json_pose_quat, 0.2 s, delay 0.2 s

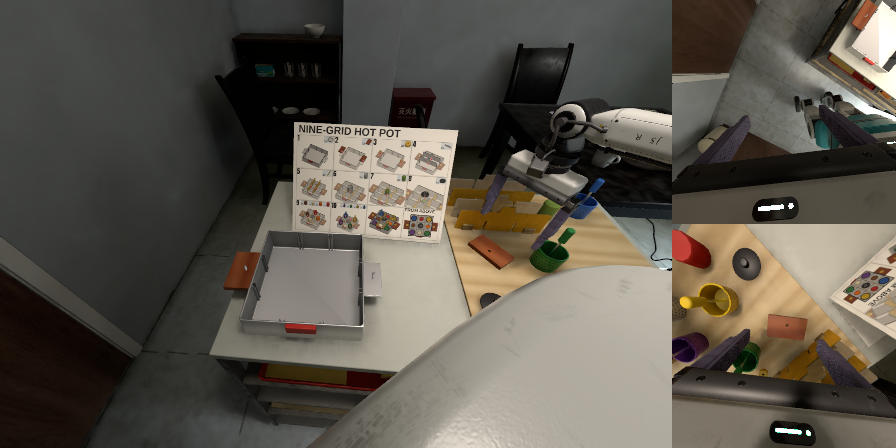R 277 -648 119, 0 0 -100, 100 -7 0, 124. L 301 322 497, 0 0 -100, 0 -100 0, 128. Base. Head -34 45. Camera 137 -46 575, 59 -40 -70, -57 -82 0
{"right": {"position": [0.277, -0.648, 0.119], "rotation": [0.001, 0.732, 0.681, -0.001], "gripper": 0.124}, "left": {"position": [0.301, 0.322, 0.497], "rotation": [0.000, 1.000, 0.001, 0.000], "gripper": 0.128}, "base": [0.000, 0.000, 0.000], "head": [-0.602, 0.781]}

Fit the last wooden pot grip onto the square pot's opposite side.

{"right": {"position": [0.284, -0.649, 0.044], "rotation": [-0.001, 0.728, 0.686, -0.001]}, "head": [-0.600, 0.780]}
